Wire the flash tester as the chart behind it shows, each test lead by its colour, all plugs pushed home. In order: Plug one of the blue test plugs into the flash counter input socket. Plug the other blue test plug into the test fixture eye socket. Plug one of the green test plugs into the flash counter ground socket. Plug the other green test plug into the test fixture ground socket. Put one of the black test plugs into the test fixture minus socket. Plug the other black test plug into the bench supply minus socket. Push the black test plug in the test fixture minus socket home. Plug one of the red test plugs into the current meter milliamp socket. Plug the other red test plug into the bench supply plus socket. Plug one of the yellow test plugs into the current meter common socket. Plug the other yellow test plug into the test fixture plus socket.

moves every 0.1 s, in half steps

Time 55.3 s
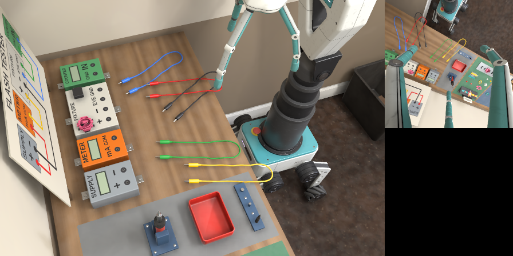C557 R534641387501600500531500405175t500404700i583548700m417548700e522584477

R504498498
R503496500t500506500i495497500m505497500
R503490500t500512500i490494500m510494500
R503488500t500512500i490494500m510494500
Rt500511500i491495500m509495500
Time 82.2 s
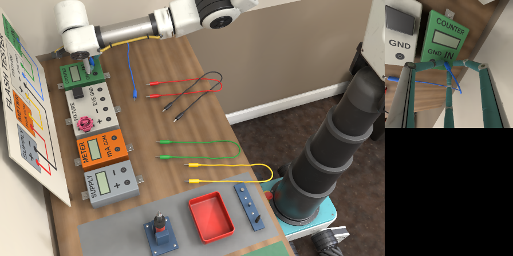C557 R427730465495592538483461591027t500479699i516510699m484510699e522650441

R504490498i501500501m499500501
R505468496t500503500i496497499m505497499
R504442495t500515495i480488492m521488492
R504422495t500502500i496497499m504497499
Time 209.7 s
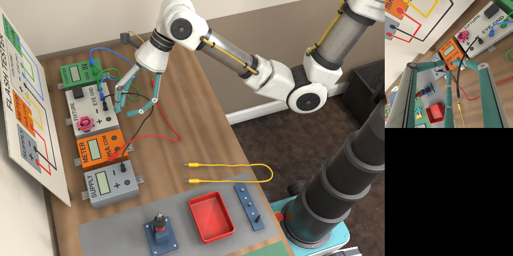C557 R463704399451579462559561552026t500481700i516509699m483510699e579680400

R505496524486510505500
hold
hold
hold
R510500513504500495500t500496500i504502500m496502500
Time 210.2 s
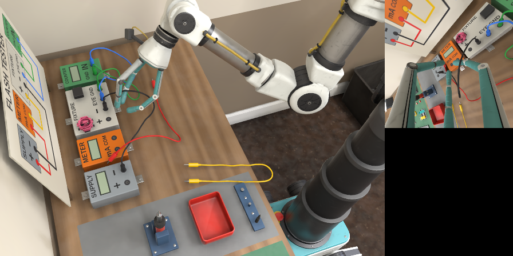C557 R463703401449576460560564547026t500481700i516509699m483510699e580680399

R518502529506498492500t500491500i508505500m492504500
R527502548511498488500i507504500
R531504556514498485500e489502544
R535504561515498484500m499501500
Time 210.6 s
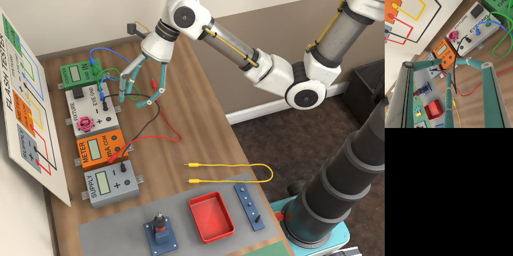C557 R467705409455582464564558551043t500472700i524514700m476513700e579680404

R536504562513498482500
R534504558512498484500
R531504553512498484500
R527504545510498487500
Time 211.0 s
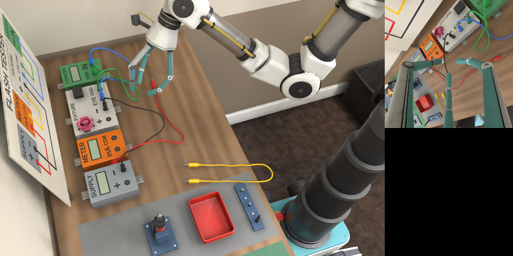C557 R474706420464589471568546556043t500472700i524514700m476514700e577680411

R521502536508498489500
R514500521
hold
R504498501
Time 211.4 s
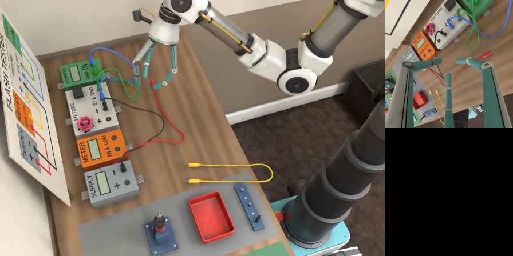C557 R476707426469591474570541558043t500472700i524514700m476514700e576680414

hold
hold
hold
hold
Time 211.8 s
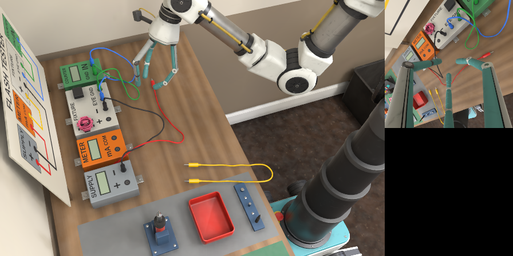C557 R476707426469591474570541558043t500472700i524514700m476514700e576680414

R489480494507486500500t500504500i497498500m503498500
R472466491517470500500t500506500i496497500m504498500
R444470488528448499500t500506500i496497500m504498500e428474566
R422488484537428498500t500502500i498499500
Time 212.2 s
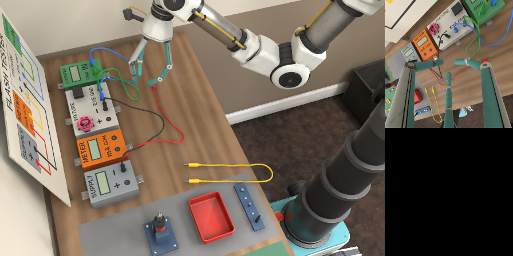C557 R472704424473594477559535573034t500478700i520511700m479512699e569678420

R409502482539414494500t500511497i486492496m514492496
R404506481538408493500t500501500i498499500m502499500
R404508481536408489500
R409512482531410488500
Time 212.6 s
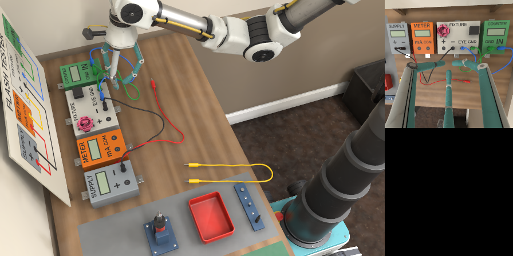C557 R455705422488599490510511599025t500481699i516509699m484509699e549667432

R426528485525420486500
R448546489517434488500
R475560494510460493500
R491562498504482498500
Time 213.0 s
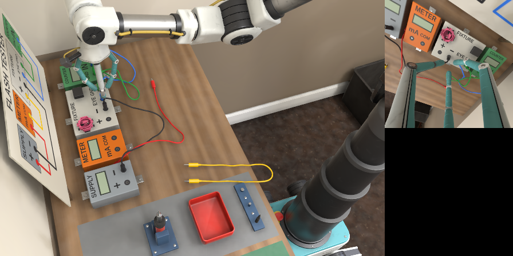C557 R444713421499600500468500595028t500480700i518510699m482510699e535655432

R501544498
hold
hold
hold
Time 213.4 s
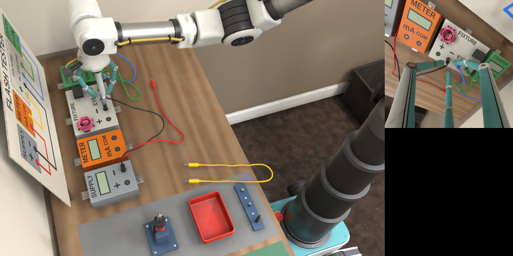C557 R444719421499600500466499594028t500480700i518510699m482510699e536656431

hold
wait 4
R503512500t500501500i499500500m501500500
R503526500t500506498i494497498m506496498
R504524498t500502500i498499500m502499500
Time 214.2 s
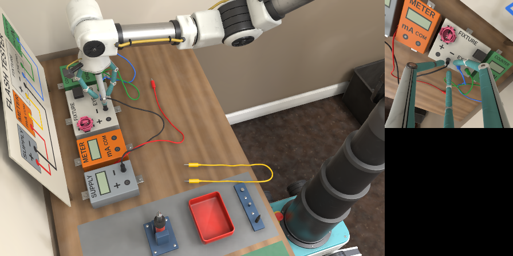C557 R444722421499600500466499594024t500482699i516509699m484509699e536656431

R504510498500500500500t500504501i497498501m503498501
Rt500503501i498499501m502499501
R503496500t500505500i496498500m504498500
Rt500506500i495497500m505497500
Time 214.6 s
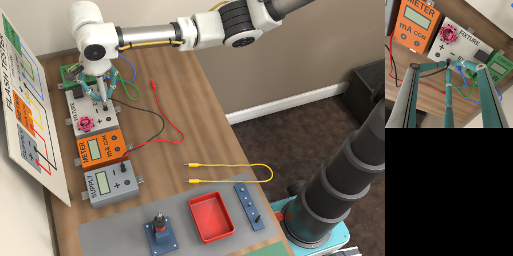C557 R444723421499600500466499594015t500487700i512507700m488507699e536656431

Rt500505500
Rt500506500i496497500m504498500
Rt500506500i495497500m505497500
Rt500506500
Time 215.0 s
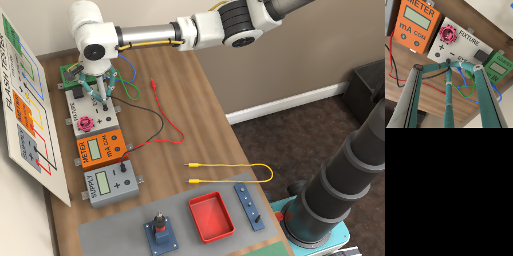C557 R444723421499600500466499594003t500493700i507504700m492505700e536656431

Rt500502499i499499499m501499499
Rt500509496i491495496m509495496
Rt500514494i484491493m515491493
Rt500517493i480489491m519488491
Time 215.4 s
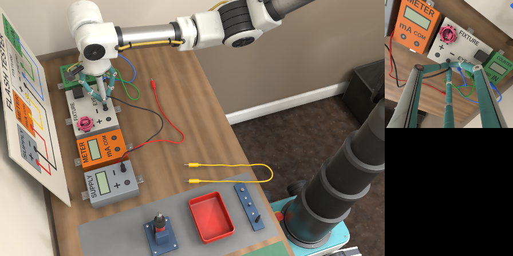C557 R444723421499600500466499594001t500494700i506503699m493505699e536656431

R504498498
R503506500t500512496i487493495m513492495
R503514500t500510497i490495496m510493496
R504520498m511493496
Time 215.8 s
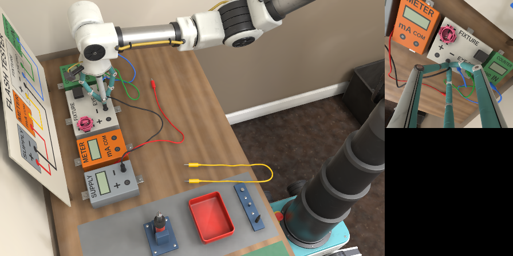C557 R444724421499600500466499594001t500495700i506503699m493505699e536656431

R507526498t500511496i488493495m513492495
R510532497t500512495i486492494m514491494
R513538500t500513495i485491494m516490494
R513540500t500513495i483491493m517488494
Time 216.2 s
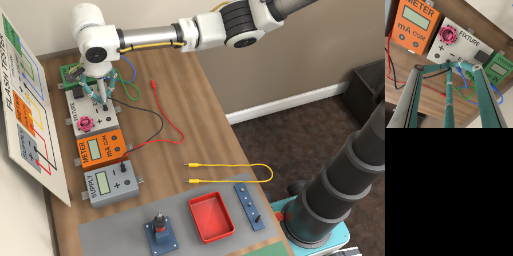C557 R444725420498600500466499594001t500495699i507502699m493506699e536656430

R513542500t500514495i481491492m518487493
Rt500516495i480491492m519487493
R512534504
hold
